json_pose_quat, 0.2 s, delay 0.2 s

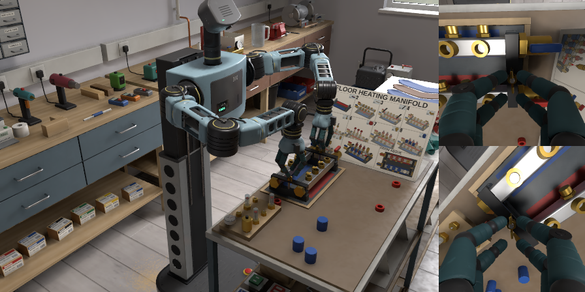R 402 -26 115, 0 0 -100, 65 76 0, 11, tips 19 -14 131, 19 14 131, -19 14 131, -19 -14 131. L 402 224 114, 0 0 -100, 3 100 0, 11, tips 19 14 131, 19 -14 131, -19 -14 131, -19 14 131. Base. Camera 996 -1211 889, -54 71 -46, 80 60 -2
{"right": {"position": [0.402, -0.026, 0.115], "rotation": [0.002, 0.349, 0.937, 0.000], "gripper": 0.011, "thumb": [0.019, -0.014, 0.131], "index": [0.019, 0.014, 0.131], "middle": [-0.019, 0.014, 0.131], "ring": [-0.019, -0.014, 0.131]}, "left": {"position": [0.402, 0.224, 0.114], "rotation": [0.000, 0.016, 1.000, 0.000], "gripper": 0.011, "thumb": [0.019, 0.014, 0.131], "index": [0.019, -0.014, 0.131], "middle": [-0.019, -0.014, 0.131], "ring": [-0.019, 0.014, 0.131]}, "base": [0.000, 0.000, 0.000]}

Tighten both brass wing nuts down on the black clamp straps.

{"right": {"position": [0.401, -0.026, 0.103], "rotation": [0.001, 0.346, 0.938, -0.001], "gripper": 0.010, "thumb": [0.019, -0.011, 0.131], "index": [0.019, 0.011, 0.131], "middle": [-0.019, 0.011, 0.131], "ring": [-0.019, -0.011, 0.131]}, "left": {"position": [0.401, 0.223, 0.102], "rotation": [0.000, -0.011, 1.000, -0.001], "gripper": 0.010, "thumb": [0.019, 0.011, 0.131], "index": [0.019, -0.012, 0.131], "middle": [-0.019, -0.012, 0.131], "ring": [-0.019, 0.011, 0.131]}, "base": [0.000, 0.000, -0.001]}
